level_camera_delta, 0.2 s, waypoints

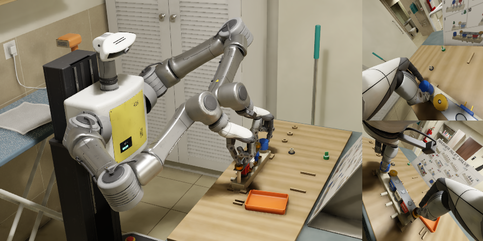R 143 838 1492, 4 100 0, 100 -4 1, 0, tips 17 41 134, 18 60 135, 7 47 81, -11 44 72. L 236 872 1688, 3 100 2, -82 4 -57, 16, tips 15 -28 134, 17 -72 136, 7 -48 68, -11 -47 60. Base. Camera 954, -2 42 91, 100 6 0

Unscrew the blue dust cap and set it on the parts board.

R501501500499500500501t500498500i500500500m500501500r500500499 L500500499500500500486t499492498i501509498m500500500r500500500 B500500500
